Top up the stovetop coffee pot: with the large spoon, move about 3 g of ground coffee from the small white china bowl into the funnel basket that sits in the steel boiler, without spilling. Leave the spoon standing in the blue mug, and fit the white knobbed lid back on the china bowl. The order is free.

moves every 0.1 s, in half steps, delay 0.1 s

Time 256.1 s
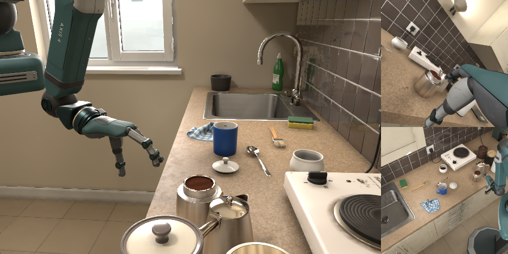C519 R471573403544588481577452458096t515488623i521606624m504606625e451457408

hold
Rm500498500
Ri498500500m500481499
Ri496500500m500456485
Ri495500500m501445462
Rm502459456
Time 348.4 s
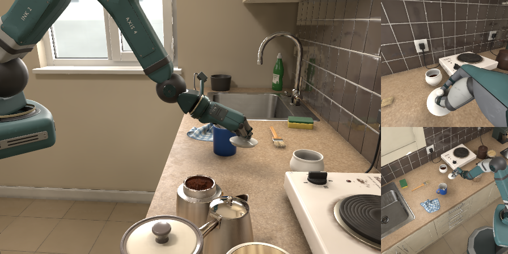C519 R538571446550571549571500429007t515531624i516561626m507545563e438465441

R583502489494498505500
R583502489494498505500
R583502489494496505500
R581502486494496505500
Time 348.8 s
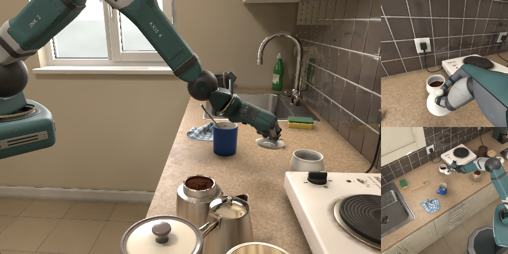C519 R556572444546575548572500431007t515531624i516561626m507545563e446473440

R579502486495498503500
R577502487495498503500
R562502489495498503500
R544500492
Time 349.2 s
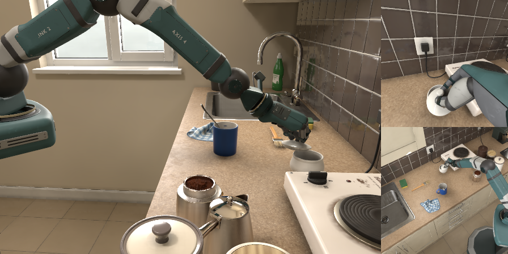C519 R573572442542579546574500432007t515531624i516561626m507545563e454484439

R523500494
R505500497500500500500
hold
hold
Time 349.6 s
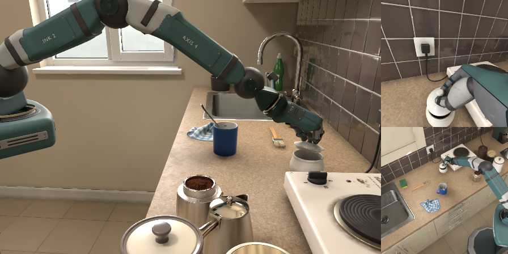C519 R579573441540580545574500433007t515531624i516561626m507545563e457490439

R502512499
R502524499
R504524501501500498500
R505514506503502497500
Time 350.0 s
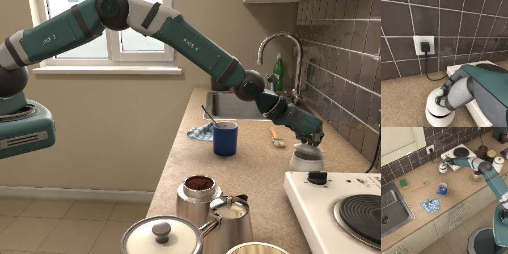C519 R579575441540580545574500433007t515531624i516561626m507545563e458491439

R505508506503502497500
R501506502504504495500
R500504500506504493500
R498504499506504493500t502505499i501495498
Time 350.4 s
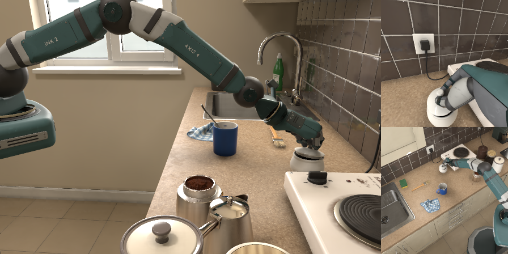C519 R580578442543577546573500432007t515531624i516561626m507545563e459493439

R498504499506504495500t501503500i500496499m500500502
R499504498506504495500m500499503
R497506497506504495500t501505499m500499504
R497506497506504495500
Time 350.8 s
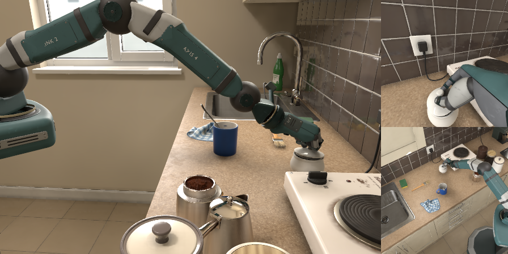C519 R580578441548573548571500429008t516530625i515561626m507545564e459493439

R499504498506504493500
R499506498506504493500
R499508498506504495500
R499510498
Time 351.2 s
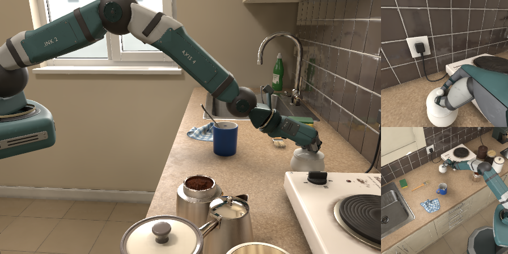C519 R579579441553569549568500427007t516530624i515561626m507544567e459493439

R498510499502502499500
Rt501507498i501495498
R500508500499500502500t501508498i501494498m500500499
R500508500
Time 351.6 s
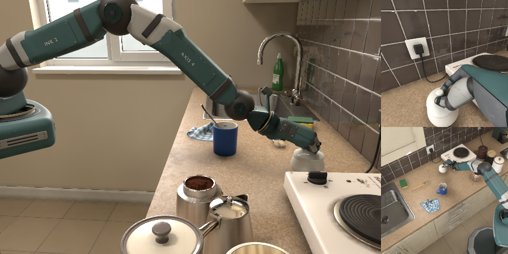C519 R579579441555567550567499426007t516530624i516560626m507544567e459494439

Rt500509498i501493498m500501498
Rt500506499i500495499m500500498
R500506500t500502500i500498500m500499500
R500504500t500499500i500501500m500499501
Rt500497500i500504500
R498500499t500495500i500506500
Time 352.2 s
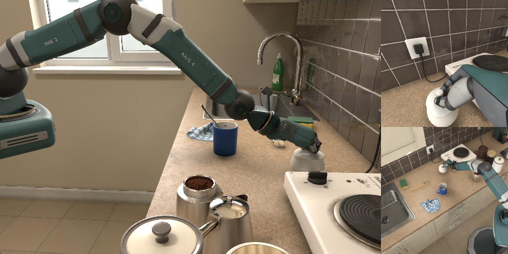C519 R579579441555567550567499426009t516528625i516561626m507543566e459494439

R492482493t499483499i499520499m500501503
R483458487500502500500t499486499i499519499m500501504
R464438481500504500500t499491500i499512500m499500506
R447430476500504500500t500498500i500502500m499499505
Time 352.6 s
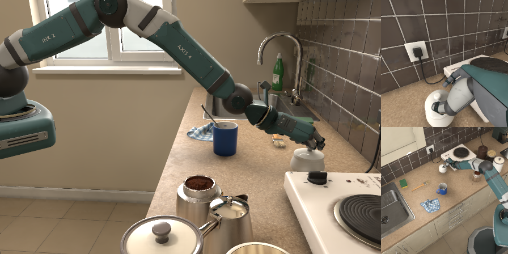C519 R576574439555567549567500425032t515514624i515580625m507544569e457489438

R436428475499504502500
R436432477499504502500t500501500m500500502
R447446482499504502500
R464464489
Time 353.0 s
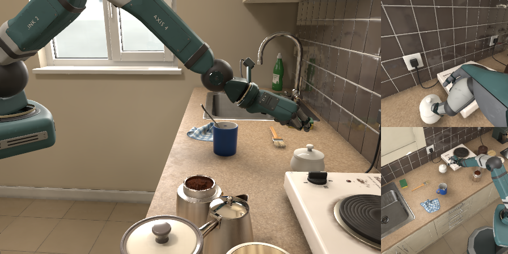C519 R563559433557568547564500423032t515514624i515579625m506543574e446473437

R483482495
R496494499500500500500
hold
hold
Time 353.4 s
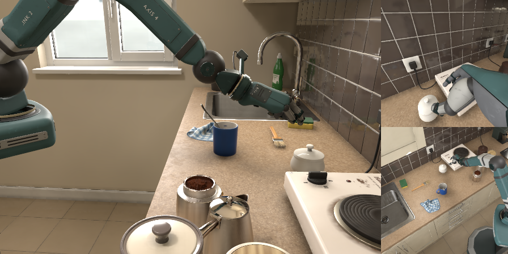C519 R560555432557568547563500423032t515514624i515579625m506544574e441468436

hold
hold
hold
hold
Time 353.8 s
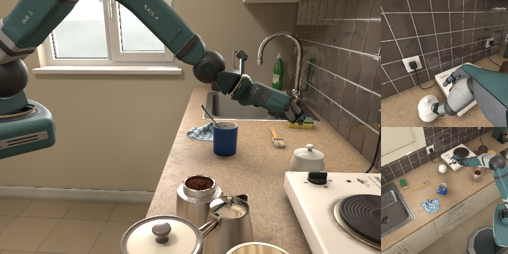C519 R560555432557568547564500423032t515514624i515579625m506544574e441468436

hold
hold
hold
hold
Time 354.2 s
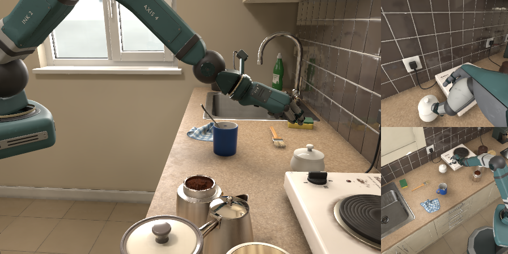C519 R560555432557568547564500423032t515514624i515579625m506544574e441468436

done
